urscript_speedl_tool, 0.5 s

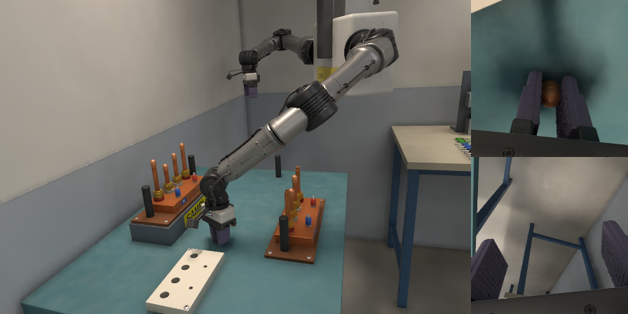R 61 196 1637, 0 100 0, -19 0 98, 94. L -83 504 832, 0 100 0, -66 0 75, 18. Base. Camera 519, -2 30 95, 100 8 0

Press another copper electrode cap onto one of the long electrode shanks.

speedl(in_tool([0.000, 0.000, 0.000, 0.00, 0.00, 0.00]), a=5) # right
rq_move(0) # right
speedl(in_tool([-0.001, -0.001, -0.037, 0.00, 0.00, 0.00]), a=5) # left
rq_move(255) # left
set_base([0.000, 0.000, 0.000])
